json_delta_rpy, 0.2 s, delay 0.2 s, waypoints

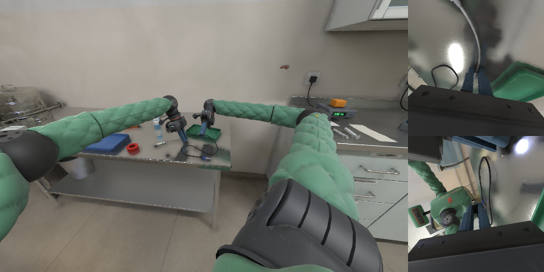R 529 -538 75, -38 82 -42, 18 -38 -91, 11. L 630 -503 19, -31 -13 -94, 41 -91 -1, 11. Camera 119 -78 428, 56 -65 -51, -76 -65 0

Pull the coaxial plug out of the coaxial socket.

{"right": {"position": {"x": -3.9, "y": -2.3, "z": -0.6}, "grip": 0.00}, "left": {"position": {"x": -1.0, "y": -0.7, "z": -2.3}, "rotation": {"roll": -0.5, "pitch": -0.1, "yaw": 0.0}, "grip": 0.29}}
